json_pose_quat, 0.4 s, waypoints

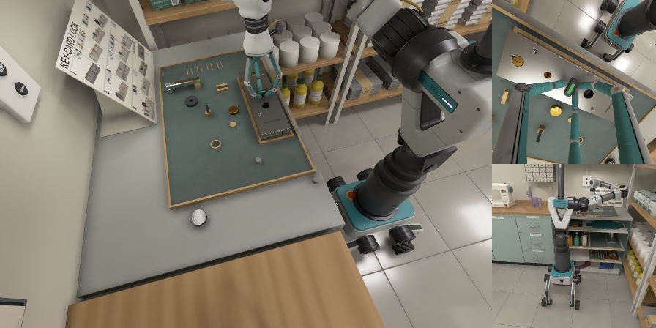R 450 -274 924, -3 8 -100, 3 100 8, 22, tips 0 -25 199, 13 8 198, -9 8 200. Base. Camera 609 313 1466, -7 -53 -84, -97 24 -7
{"arm": {"position": [0.450, -0.274, 0.924], "rotation": [0.015, -0.016, -0.999, -0.041], "gripper": 0.022, "thumb": [0.000, -0.025, 0.199], "index": [0.013, 0.008, 0.198], "middle": [-0.009, 0.008, 0.200]}, "base": [0.000, 0.000, 0.000]}

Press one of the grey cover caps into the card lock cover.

{"arm": {"position": [0.450, -0.274, 0.933], "rotation": [0.012, -0.016, -0.999, -0.037], "gripper": 0.030, "thumb": [0.000, -0.022, 0.199], "index": [0.018, 0.010, 0.199], "middle": [-0.018, 0.012, 0.200]}}
